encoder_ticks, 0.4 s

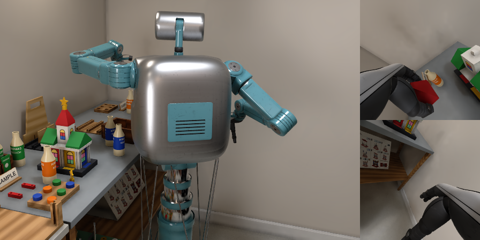R joints -45 34 24 144 31 -64 16, 249 -350 0, -9 0 -100, 100 0 -9, 96, tips 15 -12 123, 21 106 124, 4 106 125. L joints 98 36 -82 81 72 -66 29, 634 175 236, 1 0 -100, -95 31 -1, 49, tips 15 -12 124, 21 -77 126, 4 -76 125. Torso joints 319. Base. Camera -1379 386 664, 92 -26 -31, -26 -97 4
1541,2434,2316,3683,2399,1322,2234,96,15,-12,123,21,106,124,4,106,125,3166,2457,1111,2966,2868,1302,2382,49,15,-12,124,21,-77,126,4,-76,125,319,0,0,2048

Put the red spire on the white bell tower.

1542,2433,2314,3680,2398,1323,2234,96,15,-12,123,21,106,124,4,106,125,3171,2348,1105,2969,2885,1309,2377,35,16,-23,123,21,-70,125,4,-72,124,320,0,0,2048
